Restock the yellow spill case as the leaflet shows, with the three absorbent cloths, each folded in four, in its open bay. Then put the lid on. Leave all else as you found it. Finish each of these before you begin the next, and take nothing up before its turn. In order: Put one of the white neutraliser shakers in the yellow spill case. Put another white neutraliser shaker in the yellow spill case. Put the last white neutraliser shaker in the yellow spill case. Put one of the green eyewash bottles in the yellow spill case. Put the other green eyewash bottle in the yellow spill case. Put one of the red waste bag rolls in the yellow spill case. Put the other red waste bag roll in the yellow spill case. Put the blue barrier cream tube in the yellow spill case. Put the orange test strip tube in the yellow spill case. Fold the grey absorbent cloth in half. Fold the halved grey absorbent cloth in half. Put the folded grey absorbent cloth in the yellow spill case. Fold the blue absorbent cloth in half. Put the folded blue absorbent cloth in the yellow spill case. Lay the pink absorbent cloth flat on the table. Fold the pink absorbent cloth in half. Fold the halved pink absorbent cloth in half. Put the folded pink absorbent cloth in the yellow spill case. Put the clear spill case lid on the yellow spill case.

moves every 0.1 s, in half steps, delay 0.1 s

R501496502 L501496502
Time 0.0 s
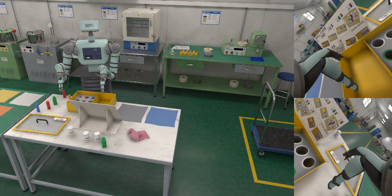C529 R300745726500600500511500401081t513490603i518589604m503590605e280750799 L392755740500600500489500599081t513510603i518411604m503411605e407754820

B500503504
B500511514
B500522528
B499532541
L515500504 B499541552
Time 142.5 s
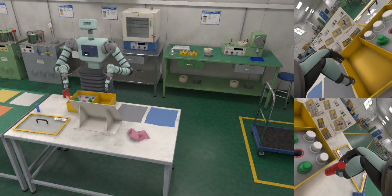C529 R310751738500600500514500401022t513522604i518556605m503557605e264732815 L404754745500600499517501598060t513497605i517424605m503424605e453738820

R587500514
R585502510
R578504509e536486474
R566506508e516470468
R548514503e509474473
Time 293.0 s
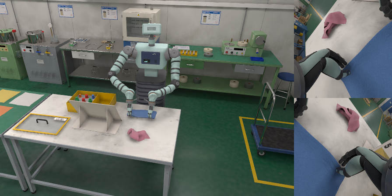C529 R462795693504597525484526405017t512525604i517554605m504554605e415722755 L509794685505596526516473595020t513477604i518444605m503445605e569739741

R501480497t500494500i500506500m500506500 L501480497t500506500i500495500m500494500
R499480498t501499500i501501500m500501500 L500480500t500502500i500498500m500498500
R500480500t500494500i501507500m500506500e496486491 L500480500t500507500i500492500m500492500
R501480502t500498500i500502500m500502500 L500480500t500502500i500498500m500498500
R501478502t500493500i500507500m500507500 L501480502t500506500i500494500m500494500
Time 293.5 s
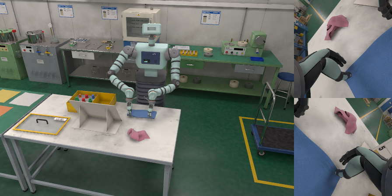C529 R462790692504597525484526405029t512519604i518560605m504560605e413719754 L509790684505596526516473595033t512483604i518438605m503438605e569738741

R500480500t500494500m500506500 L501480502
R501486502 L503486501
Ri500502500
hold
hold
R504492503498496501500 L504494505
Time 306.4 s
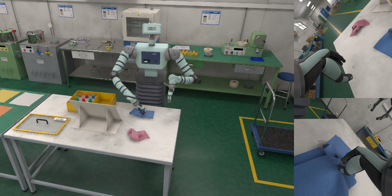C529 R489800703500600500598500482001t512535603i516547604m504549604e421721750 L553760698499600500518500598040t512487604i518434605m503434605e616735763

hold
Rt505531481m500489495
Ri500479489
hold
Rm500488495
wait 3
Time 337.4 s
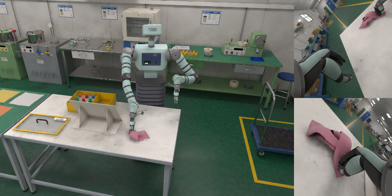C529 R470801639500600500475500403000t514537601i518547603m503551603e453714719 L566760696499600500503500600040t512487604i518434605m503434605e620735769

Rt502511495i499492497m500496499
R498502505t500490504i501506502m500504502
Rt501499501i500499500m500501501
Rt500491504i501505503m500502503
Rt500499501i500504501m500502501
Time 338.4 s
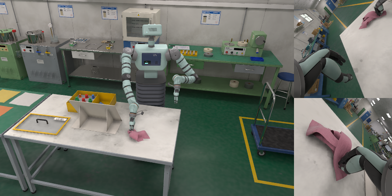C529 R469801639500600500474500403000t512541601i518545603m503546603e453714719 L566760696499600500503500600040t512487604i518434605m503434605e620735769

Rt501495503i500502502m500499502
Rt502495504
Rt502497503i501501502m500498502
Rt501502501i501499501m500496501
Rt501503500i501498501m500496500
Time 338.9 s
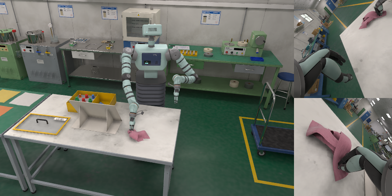C529 R470800640500600500475500403000t511538604i517545605m503544605e453714719 L567760696499600500503500600040t512487604i518434605m503434605e620735769

R500504504i500497501m500495500
Ri500496500m500495500
R499504507i500495499
R499502507t502509497i500495498m501497498
Rt504525489i498485493m501492495
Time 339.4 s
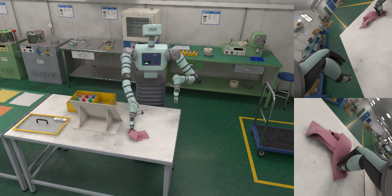C529 R470800640500600500475500403000t512536605i518542605m503540606e453713718 L567760696499600500503500600040t512487604i518434605m503434605e620735769

Rt506537479i497477487m502488492
Rt507539476i496475485m502487492
R498502505
Rt507533478
Rt507532478
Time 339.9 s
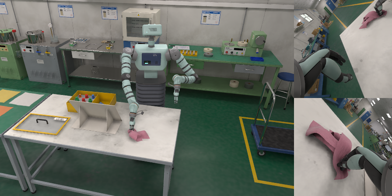C529 R470800640500600500475500403000t511546602i518540605m503538604e452713719 L567760696499600500503500600040t512487604i518434605m503434605e620735769

R500502504i496476485
hold
hold
hold
hold
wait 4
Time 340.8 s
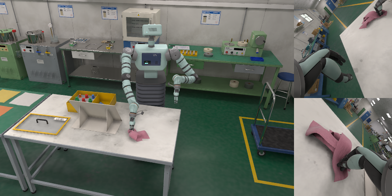C529 R470800640500600500475500403000t511549601i518538604m504533601e453714719 L567760696499600500503500600040t512487604i518434605m503434605e620735769

Rt508527481
Rm501494496
R499496503i497479487
R498496505
R498494505
R498488505i497478486
R498484505t508527481i496477485m501493496
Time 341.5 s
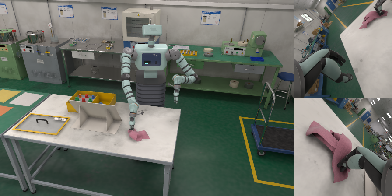C529 R470800640500600500475500403000t511550600i518538604m504533601e451712718 L567760696499600500503500600040t512487604i518434605m503434605e620735769

R499482507
R499482507
R500484504i496479486
R499488503t502490504i500504502m499507504
Rt502487504i500505502m499509504
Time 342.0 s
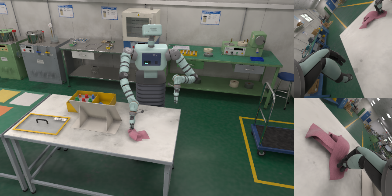C529 R470796640500600500475500403000t511550601i518537603m504533602e447708716 L566760696499600500503500600040t512487604i518434605m503434605e620735769

Rm499509503
Rt501490503i500500499
Ri500500499
Rt500492503i501499499
Rt500491503i501501500
Rt499491502m498508504
Rm498508505
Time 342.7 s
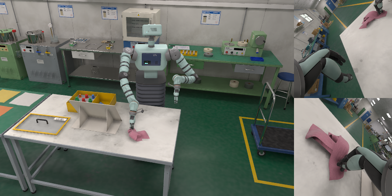C529 R470796640500600500475500403000t512545602i519541605m504534601e447708716 L566760696499600500503500600040t512487604i518434605m503434605e620735769

Ri501502500
Rt498491503
hold
Rt498492502i501502501m497508505
Rt497491502i502503501
hold
Ri501502501
Rt497492502i501501500
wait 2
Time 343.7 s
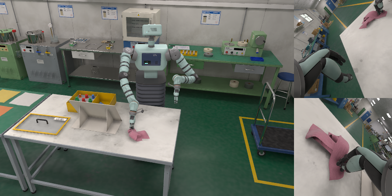C529 R470796640500600500475500403000t512544601i521541605m504533601e447708716 L566760696499600500503500600040t512487604i518434605m503434605e620735769

R498488505t496495501i501500500m497507504
R499480507
R502472508
R503464510i501501501
R503456512
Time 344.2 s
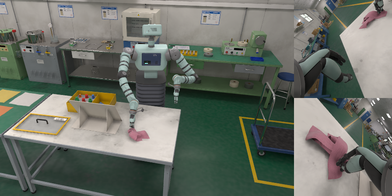C529 R470792641500600500475500403000t512544600i522540605m504534601e442703715 L566760696499600500503500600040t512487604i518434605m503434605e620735769

R504454513t496494502
R506454517m498507504e480460492
R509454518i500501500e485458492
R510454520
R510456520
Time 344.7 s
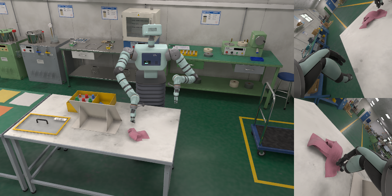C529 R472780645500600500474500403000t512544600i522541605m504534601e436692713 L566760696499600500503500600040t512487604i518434605m503434605e620735769

R512456521t496495502i500500501
R514458524
R515460526t496494502
R517458525i499500500
R516464524t496494502
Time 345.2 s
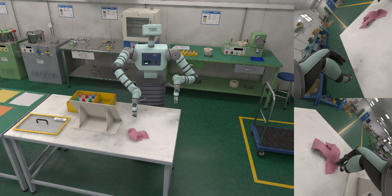C529 R476769651500600500475500403000t512544600i522541605m504534601e432683712 L566760696499600500503500600040t512487604i518434605m503434605e620735769

R515470522
R511478519
R509482514
hold
Ri501500500
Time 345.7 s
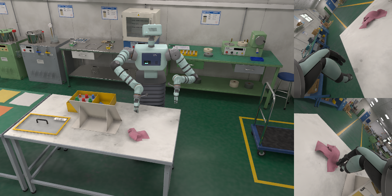C529 R480763656500600500475500403000t512544600i521542605m504534601e431680712 L566760696499600500503500600040t512487604i518434605m503434605e620735769

R499498503
hold
Rm499507503
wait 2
Rt496495502
Ri500499500m498506504
R497500499t496493502i499500500m499507503
R494504496498502501500t495491503i500502501m499508504
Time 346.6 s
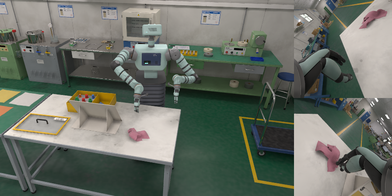C529 R479763655500600500474500403000t513545600i523541605m504535601e431680712 L566760696499600500503500600040t512487604i518434605m503434605e620735769

R490510494495502503500t495484503i500507501m499513504
R489516490492502502500t495485503i501508501m499509504
R487520486490502503500t495483503i500508501m498513504e508518498
R484524485490502503500t495486503i501508501m499509503e511518499
R483526484490502503500t497491501i501508500m500508501e509526500
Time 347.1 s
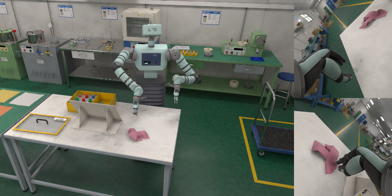C529 R476769652498600493472493404004t509530603i522547607m502546605e432684712 L566760696499600500503500600040t512487604i518434605m503434605e620735769

R485528483488502503500t500495501i500506500m500505501
R484530485488502503500t501496500i498506498m501506500
R486526485488502503500t502498501i499503499
R487528486488502503500t502495500i498505499m501506500
R489530486488502503500t502497501
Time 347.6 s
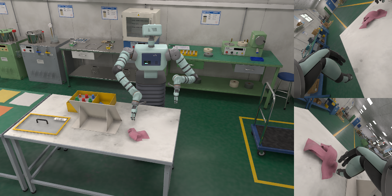C529 R472777646494598483471482406018t510524604i521554606m503554605e435693713 L566760696499600500503500600040t512487604i518434605m503434605e620735769

R489530487490502503500t502494500i498506499m500506500
R489530487490502503500t501490500i498510500m500510500
R490530485t501486500i499514500m500514500
R490530485m500511500
R489532487
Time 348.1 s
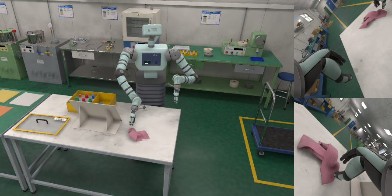C529 R470787641492597478470476408046t512510604i518569606m503568605e440702715 L566760696499600500503500600040t512487604i518434605m503434605e620735769

R492532488t501498500i499502500e529528506
R495530494e529526506
R497526499
R498520501
R499514503
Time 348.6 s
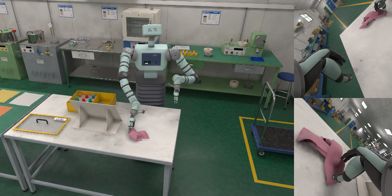C529 R469795639492597477470476408050t512508604i518571606m503570605e446709717 L566760696499600500503500600040t512487604i518434605m503434605e620735769

R499506503
hold
hold
hold
hold
R499500503
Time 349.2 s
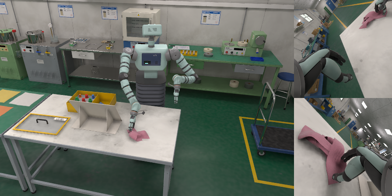C529 R469797639492597477470476408050t512508604i518571606m503571605e447711717 L566760696499600500503500600040t512487604i518434605m503434605e620735769

R499504503
R499504503
R499502503
R499500503
hold
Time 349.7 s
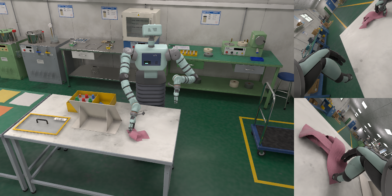C529 R469798639492597477470476408050t512508604i518571606m503571605e448712718 L566760696499600500503500600040t512487604i518434605m503434605e620735769

R499498503
hold
R499500503
hold
Rt500499501
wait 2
Rt501498500
hold
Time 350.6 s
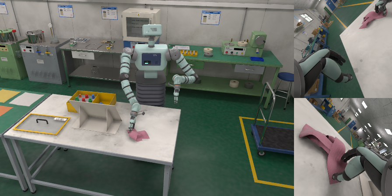C529 R469798639492597478470476408049t512509605i518571606m503571605e448712718 L566760696499600500503500600040t512487604i518434605m503434605e620735769

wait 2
R500500509t501498500
R502500514
R502500519
R504500522
R505502524t500497500
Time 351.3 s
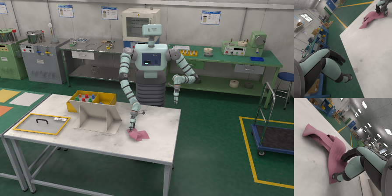C529 R470798643492597477470476408049t513509605i518571606m503571605e445711718 L567760696499600500503500600040t512487604i518434605m503434605e620735769

R505502524
R503500525t500496500
R505502524t500495500
R505502524
R503502525
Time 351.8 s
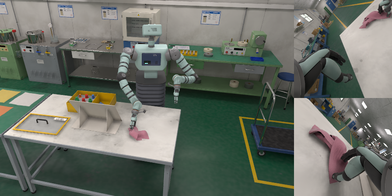C529 R471798649492597477470476408049t513509604i518571606m503571605e442711718 L567760696499600500503500600040t512487604i518434605m503434605e620735769

R503502525
R505502524t499495500
R505502524
R505502524t499494500
R503502521
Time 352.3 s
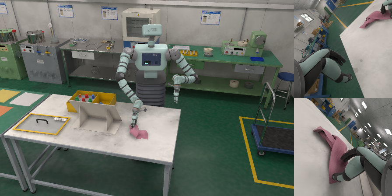C529 R473798655492597477470476408050t513509604i518571606m503571605e439711718 L566760696499600500503500600040t512487604i518434605m503434605e620735769

R502502514
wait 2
R497502504t500497500m500499500
R497504504500500500500t501505500i500496500m500498500
R497506504504500498500t501516498i500490499m500495499
R497506504505500497500t502529494i500482497m500490498
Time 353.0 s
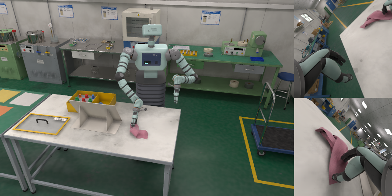C529 R473798656493597478470477407047t512509604i518569606m503569605e438711719 L567760696499600500503500600040t512487604i518434605m503434605e620735769

R499504503507500497500t503533490i500478495m500487497
R498500501508500498500t502519495i500486497m500489499
R498498501508500498500t499481504i500512502m500505502
R499498503507500497500t498472507i500519504m500510503
R499496503496500502500m500510502
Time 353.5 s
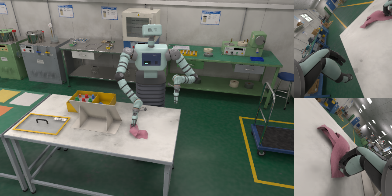C529 R473800657495599486470485406016t514530602i518556604m503560604e438710718 L566760696499600500503500600040t512487604i518434605m503434605e620735769

Rt499486501
Rt499490501i500502500
Rt500491501
Rt500491501
Rt500492500
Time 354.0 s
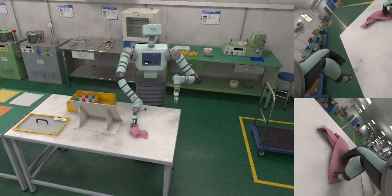C529 R473799656494599484470483406042t512513605i518567606m503567605e438710718 L567760696499600500503500600040t512487604i518434605m503434605e620735769

hold
Rt500493500
hold
Rt500495500i500499500m500499500
Rt500499500
R498504505499500498500t501514499i500491499m500495499
R499504507t502527494i500483496m500491497
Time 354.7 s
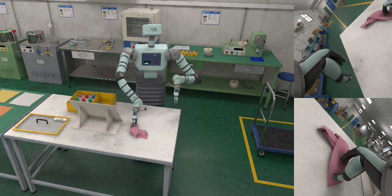C529 R473799657495599484470484406041t512512604i518565606m503566605e438710718 L567760696499600500503500600040t512487604i518434605m503434605e620735769

R499504507t504535490i499477494m500488497
R500502504t503529489i499480494m500487497
R499496503500500500500t499487504i500508503m500501502
hold
R498496501
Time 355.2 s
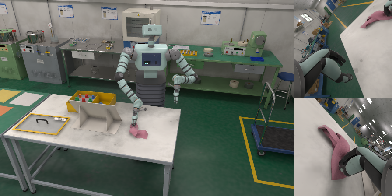C529 R473800658495599485470484406014t513529603i517555605m503557604e437710719 L566760696499600500503500600040t512487604i518434605m503434605e620735769

hold
Rt500493501
Rt500494501
Rt500496501i500498500m500498500
R500500504494500501500t500496501
R501500506487500504500
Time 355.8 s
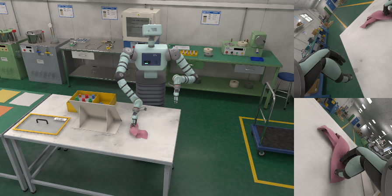C529 R473799657495599484470483406026t513521604i517559606m503559605e437710719 L566760696499600500503500600040t512487604i518434605m503434605e620735769

R501500506481500507500
R501502506479500508500
R502502508481500507500
R500502509482500504500
R501504511488500503500t499495500
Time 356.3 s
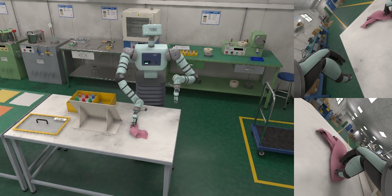C529 R474799658489594468471466411023t513522604i517558605m503558605e438715721 L567760696499600500503500600040t512487604i518434605m503434605e620735769

R502504514
R505502520t499493501
R505502529t499492501
R508502534t499492502
R508502536t499491502
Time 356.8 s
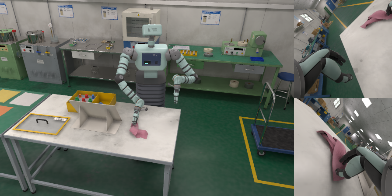C529 R475799663488593465471463412022t513523604i517558605m503558605e436717723 L566760696499600500503500600040t512487604i518434605m503434605e620735769

R508502534
R507502532t500491501
R507504532t500491501
R508502534t500491501
R508502536t500490501
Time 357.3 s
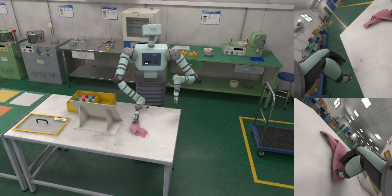C529 R477799671488593464472463412023t512522604i517558605m503558605e434720725 L567760696499600500503500600040t512487604i518434605m503434605e620735769

R508502534
R508502534
R506504535t500491501
R506502535
R508502534
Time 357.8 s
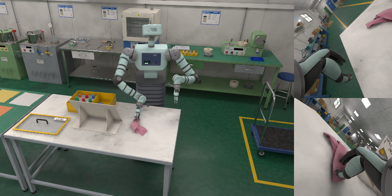C529 R479798680488593465471463412025t513520604i517558605m503558605e431723728 L567760696499600500503500600040t512487604i518434605m503434605e620735769

R508502534
R508502534
R507502532t500493501
R508502534
R508502534
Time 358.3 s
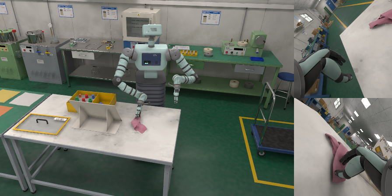C529 R481798689488593465471463412026t513519605i517558605m503558605e430727732 L566760696499600500503500600040t512487604i518434605m503434605e620735769

R508502534
R508502534t500494501
R508502534
R508502534
R508502534t500494500
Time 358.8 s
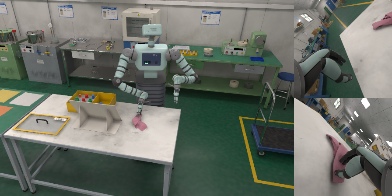C529 R484798697488593465472463412026t513519605i517558605m503558605e430732737 L566760696499600500503500600040t512487604i518434605m503434605e620735769

R507502532t500495500
R508502534
R506502531
R505502524
R503502516t500495501
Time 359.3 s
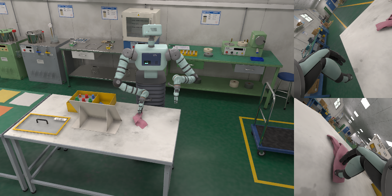C529 R486798705488593465471463412025t513520604i517558605m503558605e429736742 L566760696499600500503500600040t512487604i518434605m503434605e620735769

hold
Rt500495501
hold
R498498501i500501500m500501500
R498492501502498499500
R499488503504496498500t500494501e487496502
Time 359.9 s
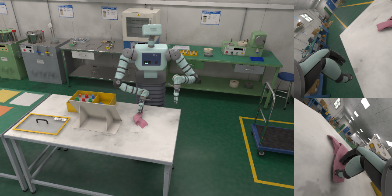C529 R486798706489593465472463411028t513518605i517558605m503558605e429736742 L566760696499600500503500600040t512487604i518434605m503434605e620735769

R499480503505494497500t500498500i500501500m500501500e481494502
R498474501509492496500t500502499e476486496
R497476499510484497500t500502499i500503500m500503500e472476489
R498482501509474500500t500503499i500501500m500501500e468470484
R498488501507468501500t500498500i500504500m500504500e469462477
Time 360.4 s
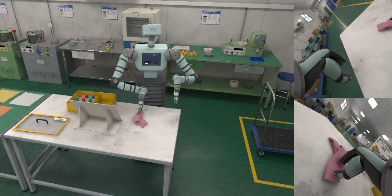C529 R486793706495596472484471406031t513517605i517561606m503561605e422731740 L566760696499600500503500600040t512487604i518434605m503434605e620735769

R496490502510466502500t500499500i500501500m500501500
R497488504510466502500t500495500i500505500m500505500
R499490503509468500500t500499500i500501500m500501500
R496492502509468500500t500495500i500505500m500505500e484446468
R497492504510468502500t500499500i500501500m500501500e487444468
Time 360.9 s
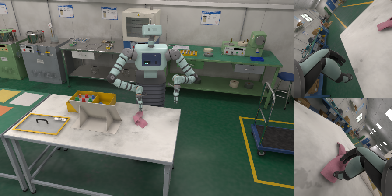C529 R486791707501598479515479403037t513515605i517564606m503564605e416718732 L566760696499600500503500600040t512487604i518434605m503434605e620735769

R497494504510468502500t500494500i500505500m500505500e490448474
R499494503509466500500t500499500i500501500m501500500
R498494501509466500500t500494500i500506500m500505500
R498494501508468503500t500499500i500501500m500501500
R498496501508468503500t500494500i500506500m500506500e503454479
